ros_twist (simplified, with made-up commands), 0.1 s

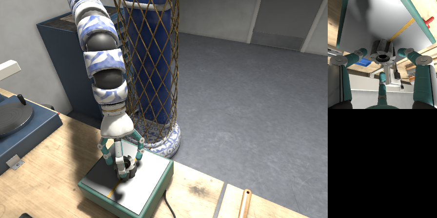R 803 469 1039, 33 25 -91, -17 96 20, 79, tips 0 -48 147, 41 24 147, -41 24 147. Camera 1036 734 1528, -66 -36 -66, -46 89 -3

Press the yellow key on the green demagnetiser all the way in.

twist: {linear: {x: 0.000, y: 0.000, z: 0.000}, angular: {x: 0.00, y: 0.00, z: 0.00}}
gripper: {position: 0.079}
thumb: {thumb_x: 0.000, thumb_y: 0.000, thumb_z: 0.000}
index: {index_x: 0.000, index_y: 0.000, index_z: 0.000}
middle: {middle_x: 0.000, middle_y: 0.000, middle_z: 0.000}
